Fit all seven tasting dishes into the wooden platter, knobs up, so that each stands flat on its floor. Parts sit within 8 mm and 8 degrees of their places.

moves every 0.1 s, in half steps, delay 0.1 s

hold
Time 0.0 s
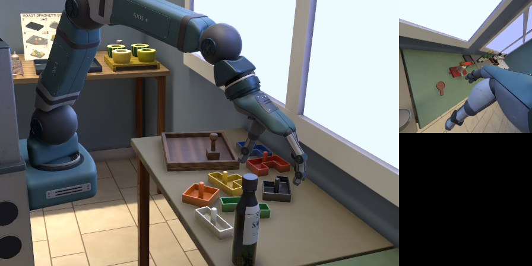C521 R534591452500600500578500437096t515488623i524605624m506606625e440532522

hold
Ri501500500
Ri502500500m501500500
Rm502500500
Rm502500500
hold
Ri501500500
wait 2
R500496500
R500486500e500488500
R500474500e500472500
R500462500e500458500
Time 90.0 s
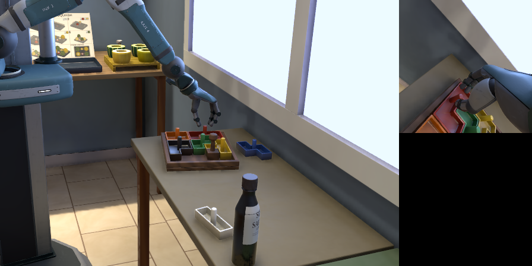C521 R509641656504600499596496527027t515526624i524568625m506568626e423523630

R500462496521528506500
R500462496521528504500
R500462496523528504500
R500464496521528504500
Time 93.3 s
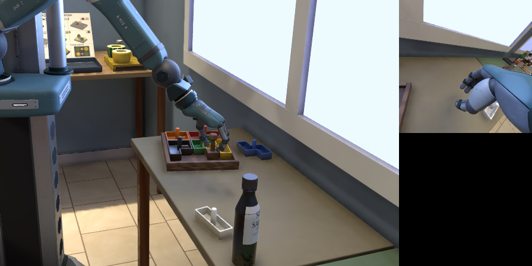C521 R513626564514596523585500448027t515526624i524568625m506568626e418515577

R498514428500512500500
R498518408500516500500
R496520394500518500500
R498522388500518500500
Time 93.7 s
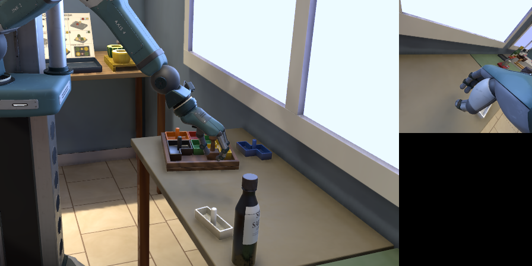C521 R513630549516596522580501440027t515526624i524568625m506568626e419519569

R498522386500518498500
R496522388500518498500
R496522390500516500500
R497522400498514500500
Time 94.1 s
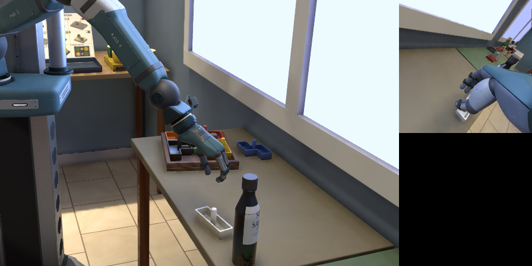C521 R513634529518596520573500431027t515526624i524568625m506568626e420525562

R496528430498510500500
R496532462
R498522484
hold
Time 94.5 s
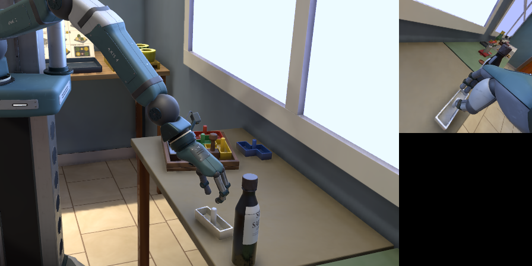C521 R513640514519596518568501426027t515526624i524568625m506568626e421533554

hold
hold
R498512502
R498526502t500504501i500496500m500496500
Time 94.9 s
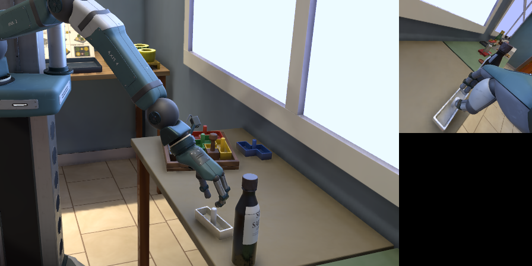C521 R513641514520596518568500426027t515526624i524568625m506568626e421534554

R500534502t501503500i500498500m500498499
R500534500500500498500i500497500m500497500
R500532500t501503499m500498499
R498528500t500499500i500499500m500501500
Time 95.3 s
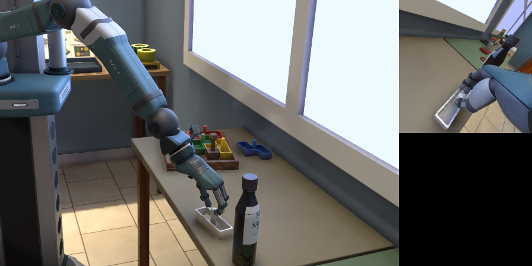C521 R513648514520596518568500426020t515530624i524564625m506564625e423538553

R500516500t500503499i500498499m500499499
Rt500507499i499496499m500497499
Rt501510498i499495499m500495499
Rt500500501i500498501m500497501
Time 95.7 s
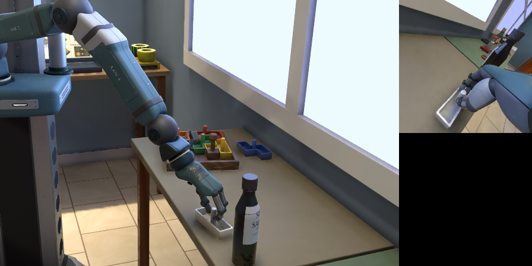C521 R513651514520596518568500426013t516534623i523562625m506562624e424540553

Ri501503501m500498502
Rt499494501m500497501
Rm500495500
Rm500494500
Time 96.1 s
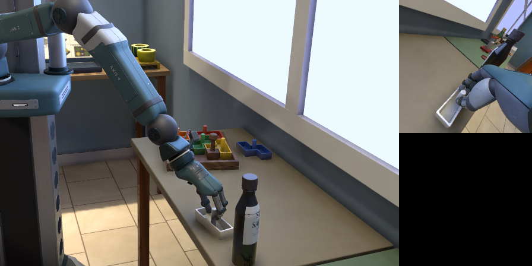C521 R513650514520596518568500426015t515531624i524563625m506558626e424540553

Rm500495500
Rm500494500
Rt501504500i499497500m500498499
Rt501508499i499495499m500498498
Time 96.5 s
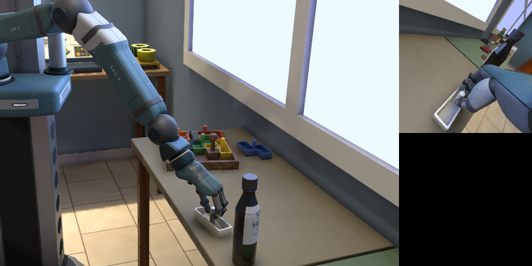C521 R513650514520596518568500426014t515530624i524564625m507553626e424540553

Rt501506499i500497499m500500498
Rt500504499i500498499m500498499
Rt500503500i500498500
Rt500502500
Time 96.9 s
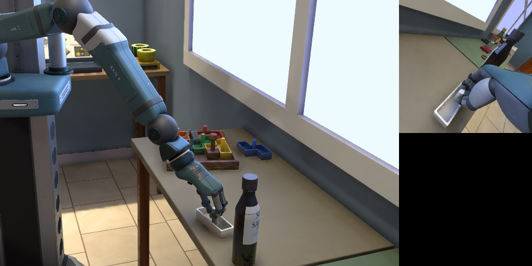C521 R513650514520596518568500426006t516535624i524560625m507551624e424540553

hold
Rt500503499i500496499m500498500
R498496500t500504499
R498482500
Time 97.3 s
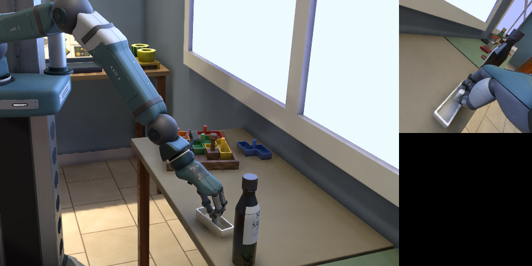C521 R513650514520596518568500426005t516535624i524560625m507550624e424540553

R500464500t500505499i499496499m499499500
R500444500t501506499m499498500
R500426500t502507498i499495499m500498499
R500418502t502508497i499494498
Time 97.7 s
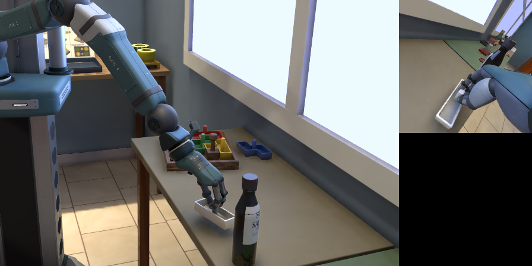C521 R513640514520596518568499426003t515536624i524560626m506548624e421532555

R497416506t502508497i498493497m500498498
R492424523500498500500t502508497i498492497
R485436544500494500500t502509497m500498499
R479460565500490500500
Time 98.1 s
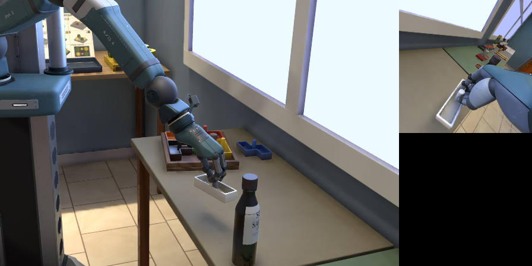C521 R512626517520596518568499427002t515537623i524560625m506547623e417524557

R478482573498490500500
R481496564500490500500
R487500546500494500500
R493500525500496500500
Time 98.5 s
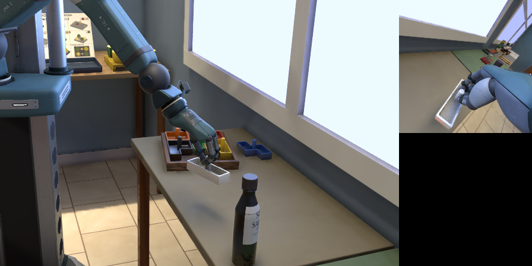C521 R507623531519596519573498432001t515537623i524560625m506547623e413514564

hold
hold
hold
Rt503509498
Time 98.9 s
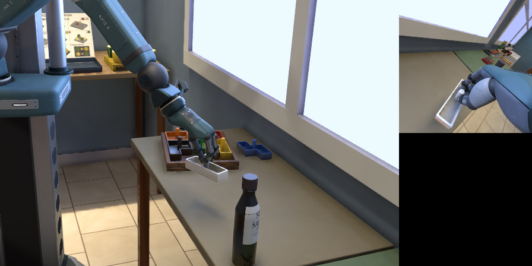C521 R507622532519596519574498433001t515537623i524560625m506547623e413514565

B500500501
B504500506
B512500516
Ri499491498m499498500 B521501528
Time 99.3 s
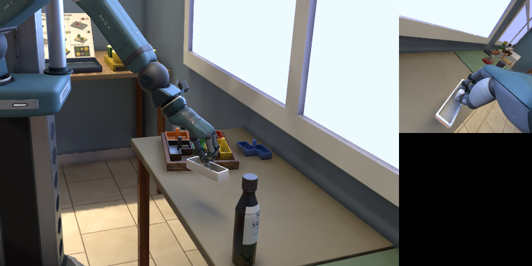C521 R508622533519596519575498434002t515537624i524560625m506547623e414514564

R502500500 B529501539
B536502549
Rt503511497i498490497m500497499 B543502558
R500500500 B549503566
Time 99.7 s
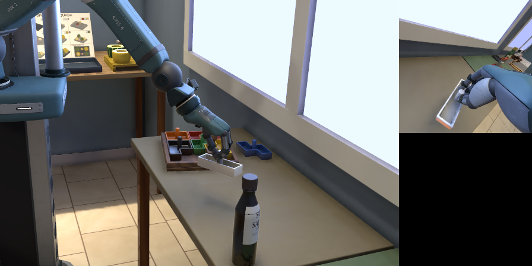C521 R519622541516596521583498445001t515537624i525559626m506546624e421514559

B554503572
R500500502 B557504578
B559505582
Rt504511496i497490496 B560505583
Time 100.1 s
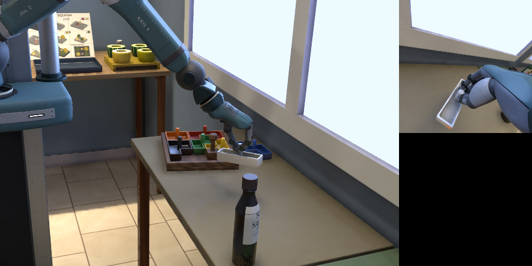C521 R534623558511596525594498465000t515537624i525559626m506545624e434514553

B560505580
B559504578
B555504575
B551504570
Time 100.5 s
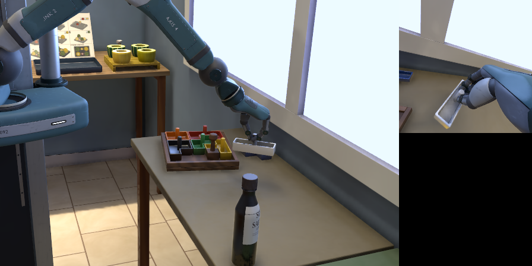C521 R545623576505596526599499487001t516536624i523559626m506545624e449514550

B546503563
R500498500 B540503553
B532502543
R498498500 B525502533
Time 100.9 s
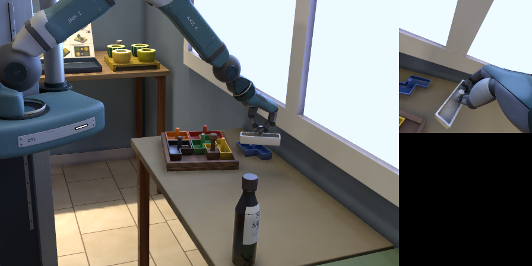C521 R550623592500596527600499504001t516536624i523559626m506545624e460514550

B516501520
R500498498 B508501510
R500498498
hold
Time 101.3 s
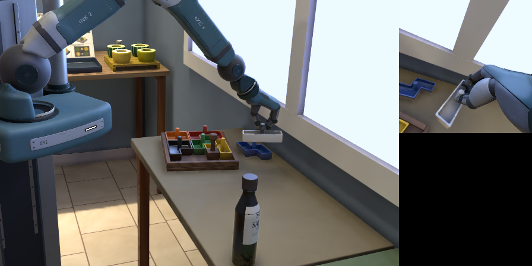C521 R551623594500596527600498507001t516536624i523559626m506545624e463514549

R500498498
hold
hold
hold
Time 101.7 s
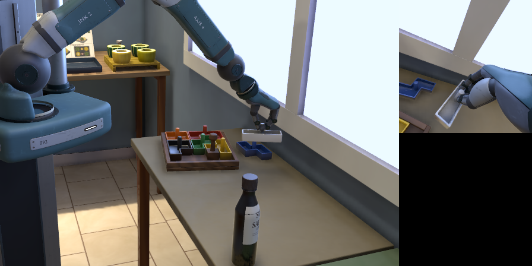C521 R551623595500596527600498507001t516536624i523559626m506545624e463514549

hold
hold
R480498504500498500500 B500500500
R459498512498494500500
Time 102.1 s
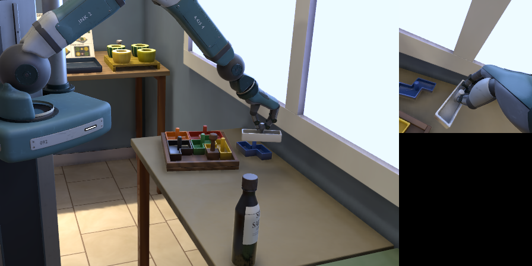C521 R550623595499596527600499508001t516536624i523559626m506545624e462513549

R432498521498490500500
R412500528496486502500
R399500529496484502500
R397502531496482502500
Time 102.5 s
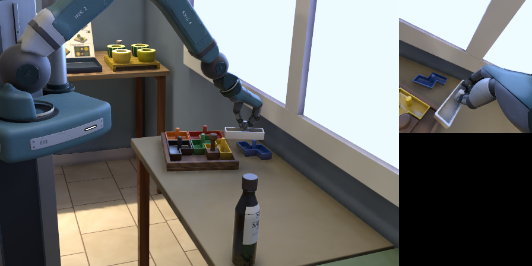C521 R533623600496597524599499517001t516536624i523559626m506545624e455507551

R407516530496484502500
R424534524496486502500
R454554517498490502500
R477562511
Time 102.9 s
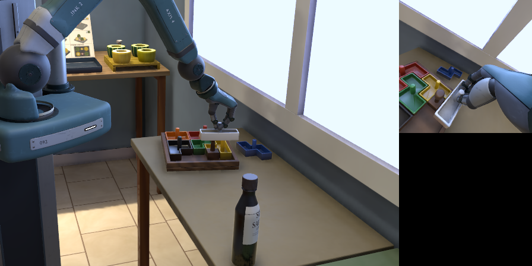C521 R518629604493597522596501526001t516536624i523559626m506545624e452506555

R492560505
R498546500
R500526500
hold
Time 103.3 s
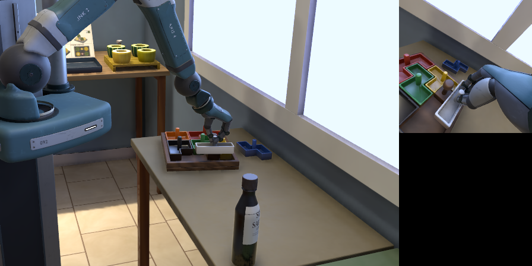C521 R517639605493597522596501527001t516536624i523559626m506545624e456512558

R500498500500500500500
hold
hold
R500502498
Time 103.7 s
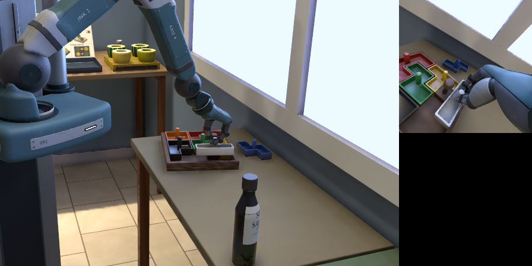C521 R517639605493597521596501527001t516536624i523559626m506545624e456512558

R500504498498498500500
R500514498
R500522500
R500526500
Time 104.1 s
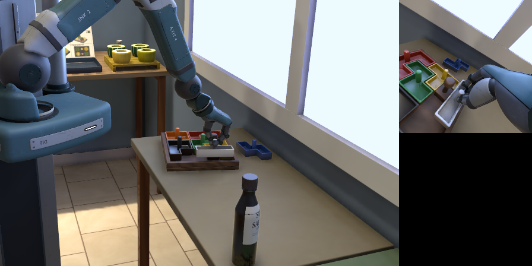C521 R517641604492598520596502528001t516536624i523559626m506545624e457513558

R502526500
R502520498500500498500
R502516498
R502510498
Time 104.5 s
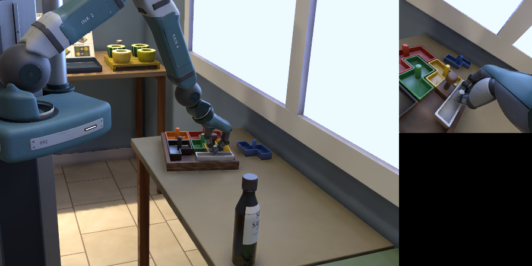C521 R517647604493598520596501528001t516536624i523559626m506545624e460517560

R502508498
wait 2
Rt503509498i499492498
Rt501503499i500497499m500500499
Rt500499500i500501500m500501500
Rt500497500i499503500m500504501
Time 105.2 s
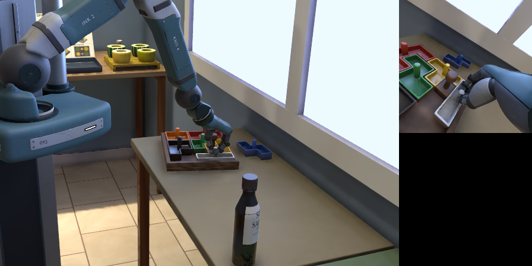C521 R518647604493598521596501528003t516535624i524560626m506545623e460518560

Rt500495500i500505500m500505501
R500502500t500491500i500508499m500516501
Rt500496500i500504500m500515501
Ri501500500
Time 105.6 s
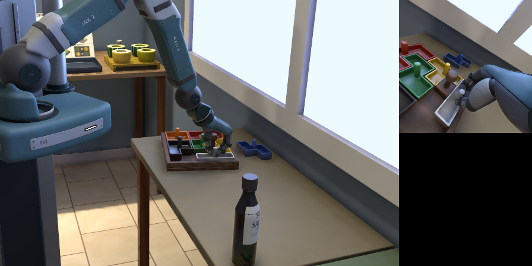C521 R518648604493598520596501528020t516528624i523567625m506559624e461518560

R500496500t500498500i500501500m500509501
R500480498
R500460498
R500436500i500501500
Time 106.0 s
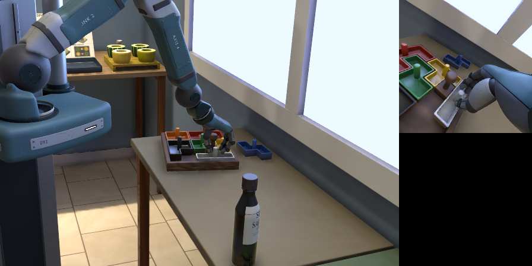C521 R518644604493598520596501528026t516527624i523567625m506568625e459516559

R502422504498498498500
R516426516494488497500
R532440531487480493500
R543466542485474490500
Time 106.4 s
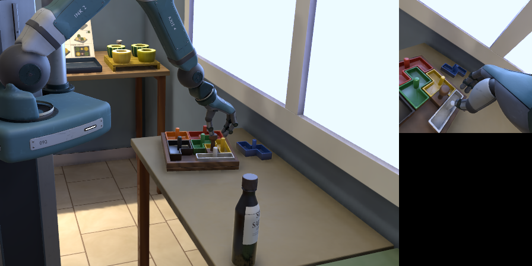C521 R520631606494598517595500533027t516526624i524568625m506568626e454509556

R547486545485470488500
R547498547483470488500
R547500547483470488500
R547500547484470486500
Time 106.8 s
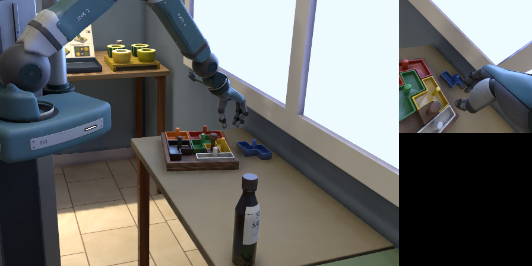C521 R531628616501600503584498554027t516526624i524568625m506568626e456514560

R547500545484470486500
R547500545484470486500
R547502545484470486500
R545502545484470486500
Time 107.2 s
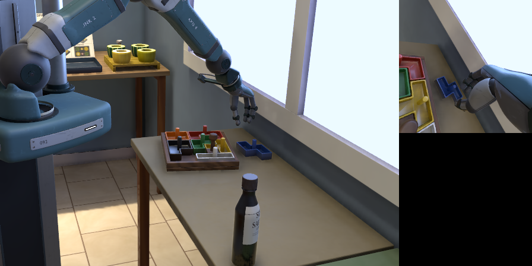C521 R542628625511599492570498571027t516526624i524568625m506568626e461522565

R545508545484472486500
R538532538487476487500
R527556527491482491500
R514558515495490494500
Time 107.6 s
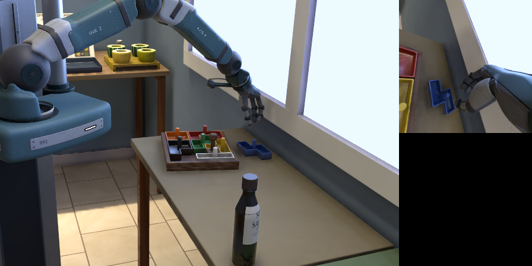C521 R550634632521597485557500582027t516526624i524568625m506568626e465535570

R505546506
R500526500
hold
hold
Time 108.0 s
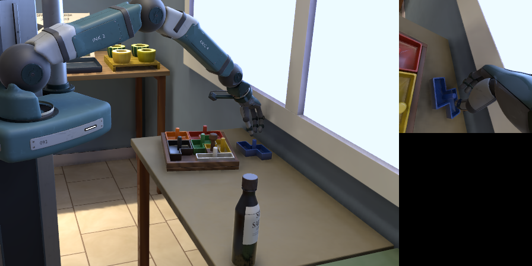C521 R551641633523596485556500583027t516526624i524568625m506568626e467540571

hold
R500512500
R500526502t500501500i500499500m500499500
R500534502t500505499i500498499m500498499
R500534500t500503500i500496500m500496500
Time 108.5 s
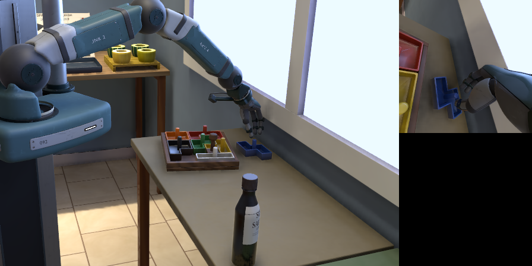C521 R551643633522596485556500583027t516526624i524568625m506568625e467542572

R500532500t500504499i500498500m500498499
R500528498t500507499i500497500m500497499
R500516500t500501500i500499500m500499500
Rt500503500i500498500m500498500
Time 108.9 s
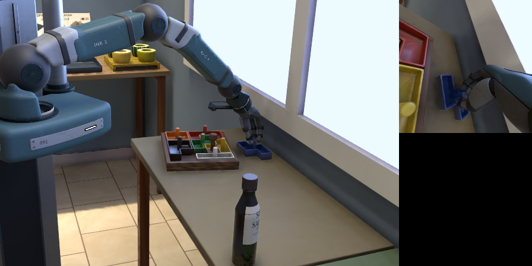C521 R551650633522596485556500583016t516533623i524564625m506564624e468547572

Rt499496501i500501500m500500501
Rt499502500i500496500m500496500
Rt500503500i500496500
Rt500504500i500496500m500495500
Rt500503500i500495500m500496500
